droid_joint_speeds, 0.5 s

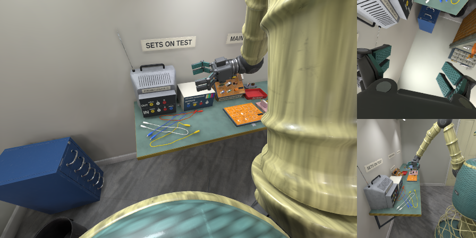R joints 153 -3 -37 124 80 -99 25, 599 -268 348, 31 91 -27, -95 29 -10, 112. Torso joints 544. Camera 127 -28 616, 67 -24 -70, -34 -94 0

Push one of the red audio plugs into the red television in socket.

[0.00, 0.18, 0.16, -0.06, -0.39, 0.12, 0.20, 0.00, 0.000]
